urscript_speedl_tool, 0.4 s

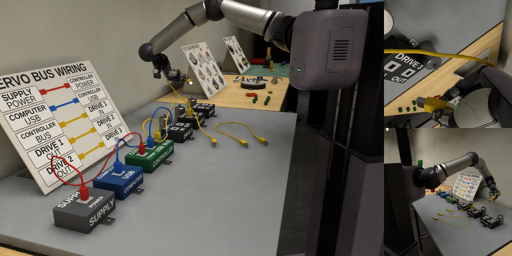R -27 226 1340, 95 29 12, -27 55 79, 2, tips 12 29 104, 13 49 105, 6 38 53, -8 36 47. Base. Camera 1209, 0 31 95, 100 0 0

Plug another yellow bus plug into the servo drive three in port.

speedl(in_tool([0.002, -0.003, 0.059, 0.19, 0.61, 0.75]), a=5)
rq_move(255)
set_thumb([0.000, 0.000, 0.000])
set_index([0.000, 0.000, 0.000])
set_middle([0.000, 0.000, 0.000])
set_ring([0.000, 0.000, 0.000])
set_base([0.000, 0.000, 0.000])
